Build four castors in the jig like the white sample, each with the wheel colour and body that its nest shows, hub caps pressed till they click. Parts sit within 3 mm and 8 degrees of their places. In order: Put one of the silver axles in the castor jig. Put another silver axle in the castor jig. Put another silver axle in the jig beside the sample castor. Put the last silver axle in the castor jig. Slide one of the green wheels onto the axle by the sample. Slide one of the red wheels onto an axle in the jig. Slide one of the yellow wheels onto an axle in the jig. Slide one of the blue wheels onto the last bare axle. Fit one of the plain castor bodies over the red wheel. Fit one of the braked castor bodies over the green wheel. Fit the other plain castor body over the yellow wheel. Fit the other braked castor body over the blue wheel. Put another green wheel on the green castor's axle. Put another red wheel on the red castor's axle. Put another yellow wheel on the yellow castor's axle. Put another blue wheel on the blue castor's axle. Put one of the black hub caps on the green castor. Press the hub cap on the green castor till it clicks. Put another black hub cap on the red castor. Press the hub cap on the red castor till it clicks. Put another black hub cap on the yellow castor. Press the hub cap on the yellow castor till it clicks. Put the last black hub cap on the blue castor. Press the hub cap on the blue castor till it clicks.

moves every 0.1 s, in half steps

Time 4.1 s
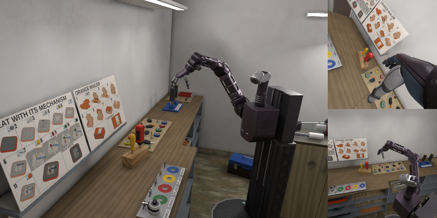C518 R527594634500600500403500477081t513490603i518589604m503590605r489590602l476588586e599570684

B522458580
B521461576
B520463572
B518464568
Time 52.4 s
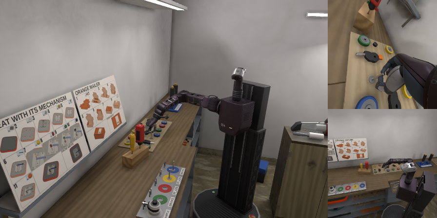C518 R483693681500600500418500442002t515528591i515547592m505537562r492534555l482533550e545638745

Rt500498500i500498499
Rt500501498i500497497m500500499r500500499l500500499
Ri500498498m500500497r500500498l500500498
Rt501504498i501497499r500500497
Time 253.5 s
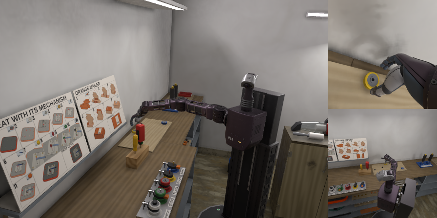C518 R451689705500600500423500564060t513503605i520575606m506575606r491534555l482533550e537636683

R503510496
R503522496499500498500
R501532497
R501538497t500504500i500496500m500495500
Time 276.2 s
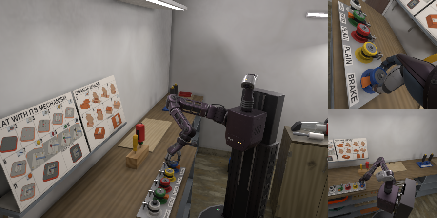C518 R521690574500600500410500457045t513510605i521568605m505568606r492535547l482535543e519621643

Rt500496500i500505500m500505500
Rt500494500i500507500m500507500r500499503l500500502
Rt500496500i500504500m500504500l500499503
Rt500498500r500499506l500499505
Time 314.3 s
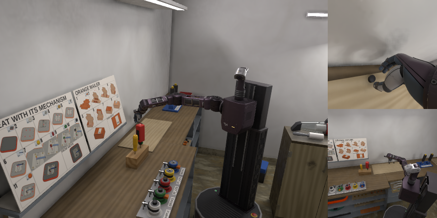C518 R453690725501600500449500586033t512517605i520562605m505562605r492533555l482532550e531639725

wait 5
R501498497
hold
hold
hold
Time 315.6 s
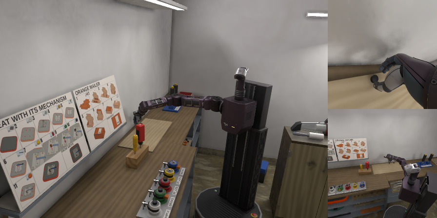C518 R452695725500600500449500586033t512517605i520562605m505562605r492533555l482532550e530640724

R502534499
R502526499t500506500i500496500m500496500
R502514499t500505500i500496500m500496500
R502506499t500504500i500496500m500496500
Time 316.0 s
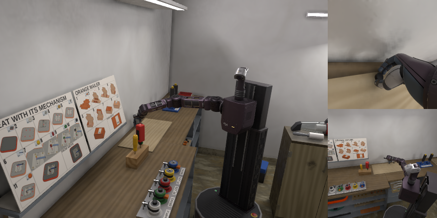C518 R452700725500600500449500586021t512524605i520557605m505557605r492533555l482532550e530642723

Rt500504500i500496500m500496500
Rt500505500i500496500m500495500
Rt500500499i500496500m500501500
Rt500500499i500498500
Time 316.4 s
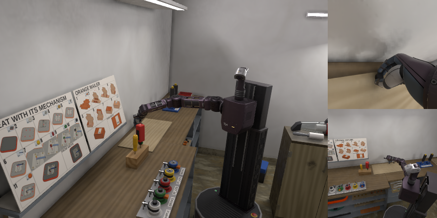C518 R452700725500600500449500586017t513524605i520553605m505556606r492533555l482532550e530642723

Rt501508498m500497499
Rt501514497i499497499m500494498r500500498l501501498
Rt501511498i499498499m500495499
R504488498t501511497i499495498m500494498r500500497
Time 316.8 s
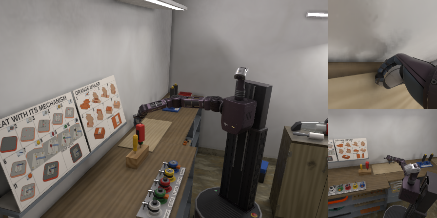C518 R452700725500600500449500586015t513527605i520554605m505556606r492533553l483533548e530643723

R504466496l500500498
R509452482500498500500r500500498
R517452458500496500500r500500498l500500498e503472510
R523460437500492500500
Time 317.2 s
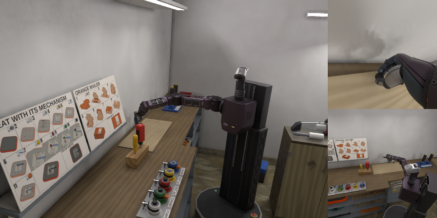C518 R455691719500600500447500585015t513527605i520553605m505556605r492533551l482533546e531639725

R529470419500486500500r500500498l500501498
R536480402499480498500
R542486395499472498500t500512496m500493497r500500498l500501498e496454488
R542490395499466498500t501513496i499494499m500492497r500501498e496466487
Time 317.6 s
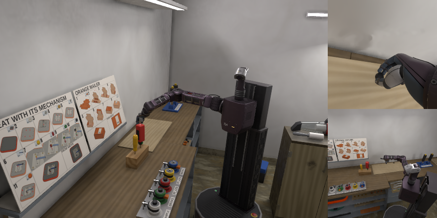C518 R461688702500600500436500577015t513527605i520553605m505556605r492533549l482534544e530630724

R541492393500464500500t501515495i499493498m500491497e494480483
R541492393500462500500l500501499e492488479
R540490391499462498500r499501499e492486475
R541490393499462498500i499494498
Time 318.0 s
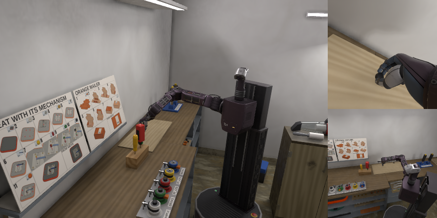C518 R469686680500600500418500557014t513527605i520553605m505555605r492534548l482535543e529626719

R541490393500462500500
R541490393500462500500
R539490394497462499500r500501500
R539492394499462498500e489484450
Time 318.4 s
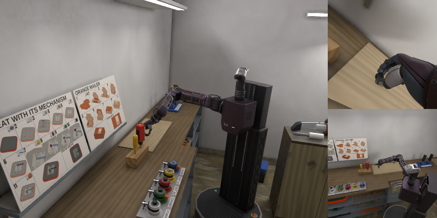C518 R478684655500600500404500529014t513527605i520553605m505555605r491535547l482535543e526624711

R539492394500462500500
R541490393500462500500
R541490393497462499500
R541490393497462499500e496490437
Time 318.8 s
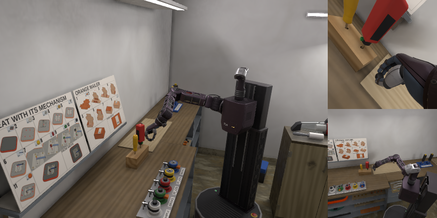C518 R485683635500600500400500506014t513527605i520553605m505555605r491536547l482535543e524621699

R541490393500462500500
R541490393500462500500
R540492396498462501500
R539490394498462501500e507496432
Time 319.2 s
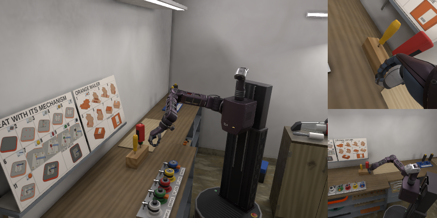C518 R494681611500600500403500475014t513527605i520553605m505555605r491536547l482535543e524620684

R539490394500462500500e511496428
R541490393500462500500e515500426
R542490395498462501500e516506429
R542490395498464501500e522506427
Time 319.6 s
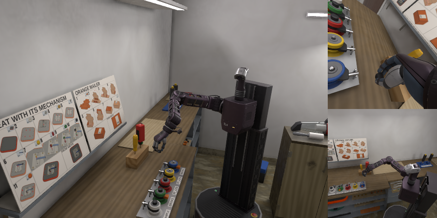C518 R502679588500600501414501450014t513527605i520553605m505555605r491536547l482535543e527620669

R541490393498464501500
R539490394498466501500
R539490398500472500500
R537490404500480500500
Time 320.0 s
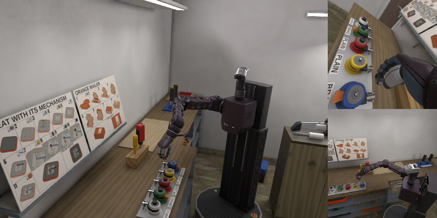C518 R510677567501600501427501432014t513527605i520553605m505555605r491536547l482535543e534623652

R534492416498488501500
R528494430498494501500
R521494447498496501500
R517496463
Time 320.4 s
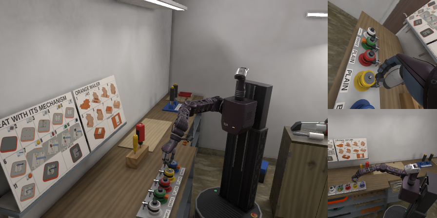C518 R515676553501600500430501428014t513527605i520553605m505555605r491536547l482535543e544628637

R508498480
R504498494
hold
hold
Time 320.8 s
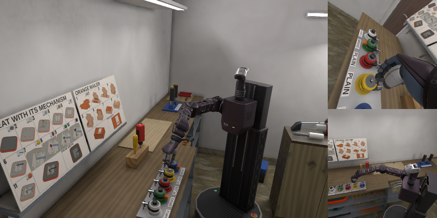C518 R515676552500600500430500428014t513527605i520553605m505555605r491536547l482535543e547629635

hold
hold
R501500502
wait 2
Rt501514495m500491496
hold
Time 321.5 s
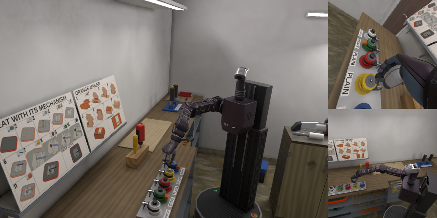C518 R515676552500600500430500428014t513527604i520553605m505555605r491536547l482535543e547629635

hold
hold
hold
hold
R504504500
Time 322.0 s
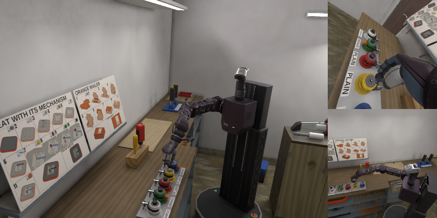C518 R515676552500600500430500428014t513527604i520552605m506555605r491536547l482535543e547629635

R507512501
R507522501
R503528501
R502526499
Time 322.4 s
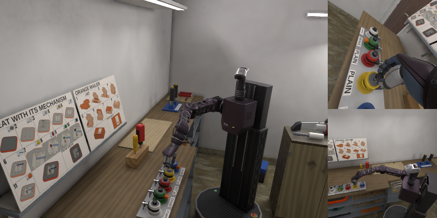C518 R516681552500600500430500428014t513527604i520552605m506555605r491536547l482535543e546631635

R502520499
R503514501
R503510501e502500499
R501508502
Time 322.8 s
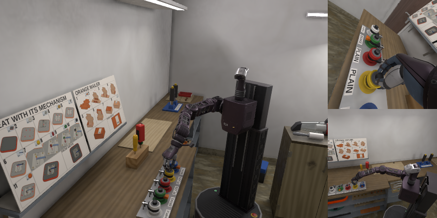C518 R516684552500600500430500428014t513527604i520552605m506555605r491536547l482535543e547632635

R502506499
hold
hold
hold
Rt501507498i499497499m500495498
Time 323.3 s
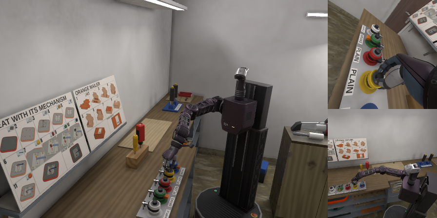C518 R516685552500600500430500428014t513527604i520552605m506555605r491536547l482535543e547633634

Rt500501500i500499500m500499500
Rt500498500i500502500m500502500
Rt500496500i500504500m500505500
Ri500504500
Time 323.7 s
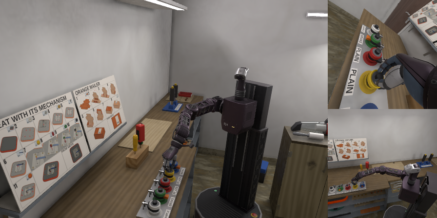C518 R516685552500600500430500428019t513524605i520554605m506557605r491536547l482535543e547633634

Ri500503500
Rt500498500i500502500m500499500r500499502l500500501
Rm500499500r500499503l500498504
R501494502i500501500l500499503
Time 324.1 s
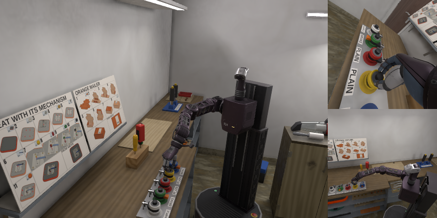C518 R516685552500600500430500428024t513521605i520557605m506559605r491535549l481535544e547633634

R501488502t500499500r500499505l501498504
R501484502t500506500i500496500m500495500r500499506l501499504
R501482502l501499504
R500484500
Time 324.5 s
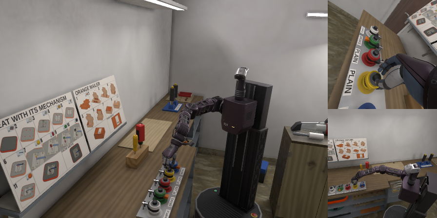C518 R516683552500600500430500428018t513524605i520555605m506555605r492534555l482533549e546631635

R500490500t500505500i500496500m500495500
Rt500505500i500496500m500495500
Ri500496500m500495500
Rt500505500i500496500m500495500
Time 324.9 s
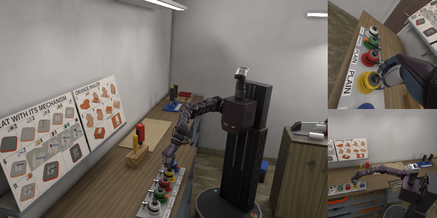C518 R515681552500600500430500428007t513530605i520550605m506549605r492534556l482533550e547631635

R503500501t500505500i500496500m500495500
R503502501t500505500i500496500m500495500
Rt500505500i500495500m500495500
R503504501i500495500
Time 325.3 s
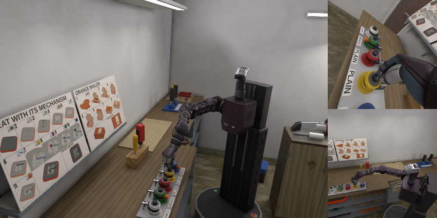C518 R515682552500600500430500428000t513535605i521545605m506544606r492534556l482533550e546631635

R503508501t500501500m500499500
R503512501t500506498i499498499m499497498r500500499l500500499
R502514499t500505498m499497499r500500498
R502520499t500508497i499499499m499496499l500500498
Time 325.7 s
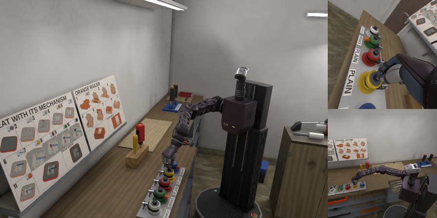C518 R516683552500600500430500428000t513536605i520543605m505542605r492534555l482533550e547632635

R500526500t501514494i498495498m499494497r500500497
R500530500t502517493i498494498m500493497l501500498
Rm500494497r500500498l501501498
Rr500500498
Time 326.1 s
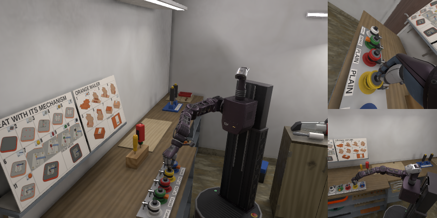C518 R516683552500600499430499428000t513537604i519542605m506540604r492534552l482533547e547633634

Rr500500498l500500498
hold
R496524502r500500498l500500499
R496504502t501507497i500501500m500502500r500501500
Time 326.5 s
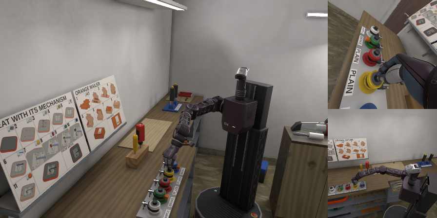C518 R516683552500600499430499428000t513537604i519542605m505540604r492534550l482533545e547633634

R495482507t500492500i501511501m501513501r500500502l500500501
R487460533502504499500t500481500i501519501m500520501r500500505l500499505
R483448564500508500500t499480500e448444566
R475464595500512500500t499485500m499512500e438446591
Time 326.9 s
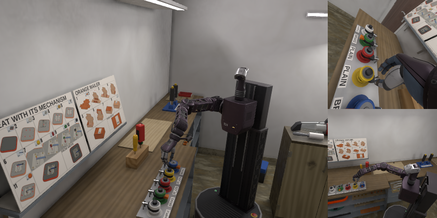C518 R513676560500600500428500431026t513521604i520560606m506559605r492534554l482532550e541626642

R472486610500516500500e441458596
R469500613500522500500r500500501
R471504613502526499500
R472504614502530499500
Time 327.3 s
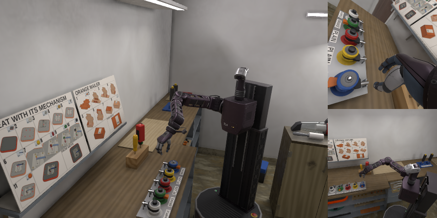C518 R506676584500600500417500444033t512517604i520562606m505562605r492534556l482532550e530620662

R469504613502530499500
R469506613502530499500e481490583
R468506612503530501500e487490587
R471504613501530502500e491496585
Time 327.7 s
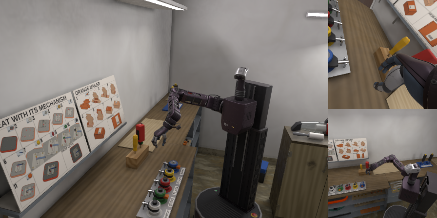C518 R499678607500600500407500463033t512516604i520562606m505562605r492534556l482532550e525618680

R469504613500528500500e494502592
R469506613502526499500e499506588
R469506613502526499500e504508589
R470506611502524499500e509514589
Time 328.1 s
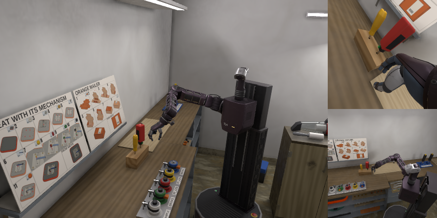C518 R492679631500600500402500481033t512516604i520562606m505562605r492534556l482532550e525619699

R472504610502522499500e514514587
R470504611501520502500e520516590
R469504613501518502500e525518586
R471506613502516499500
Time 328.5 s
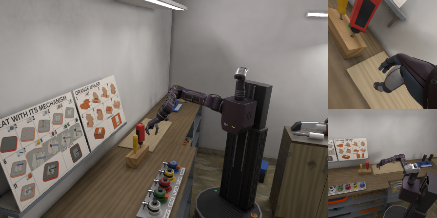C518 R486680654500600500400500495033t512516604i520562606m505562605r492534556l482532550e529622718

R470506611502514499500
R470506611501514502500
R470504611501512502500
R468504612500512500500
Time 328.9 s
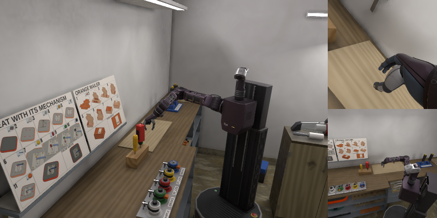C518 R479681678500600500400500504033t512516604i520562606m505562605r492534556l482532550e536629734

R468504612500512500500
R470504611501516502500
R470506611503522501500
R468506612502526499500
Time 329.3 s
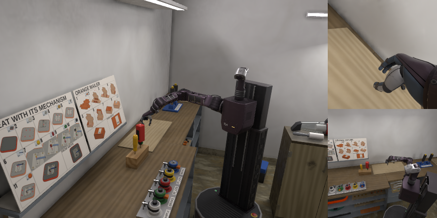C518 R472683701500600500401500517033t512516604i520562606m505562605r492534556l482532550e544634744

R468504612500530500500
R469504609501534502500
R470506606503536501500
R473504598502534499500
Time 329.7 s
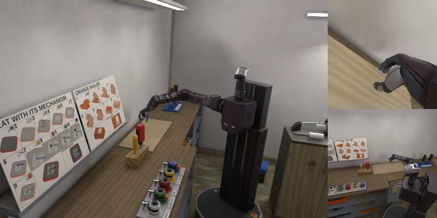C518 R465684724501600500408501540033t512516604i520562606m505562605r492534556l482532550e547636747

R474504591500530500500
R477504580501534502500
R482504567501538502500
R485508556503538501500
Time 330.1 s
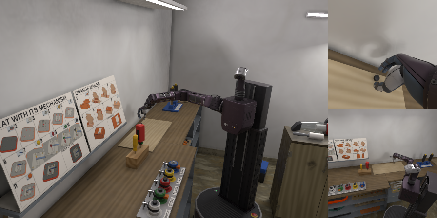C518 R461685740500600499421501561033t512516604i520562606m505562605r492534556l482532550e546636746

R486514549503536501500
R489522537501530502500
R493524521501524502500
R500518509
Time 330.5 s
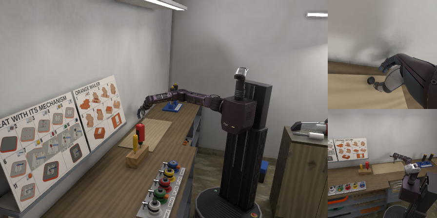C518 R458690747500600500435500576033t512516604i520562606m505562605r492534556l482532550e541635741

R500504500502504499500
hold
R503498496500500500500
hold
